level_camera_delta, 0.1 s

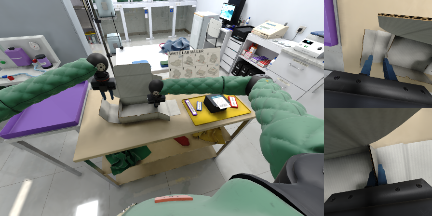R -41 608 583, -5 97 26, 98 0 21, 3. L -311 470 513, -9 100 -2, 98 9 19, 30. Base. Head -14 47. Camera 1445, 0 74 68, 100 0 0

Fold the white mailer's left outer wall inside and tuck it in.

R499517498500499500501 L454500490503500484470 B500500500
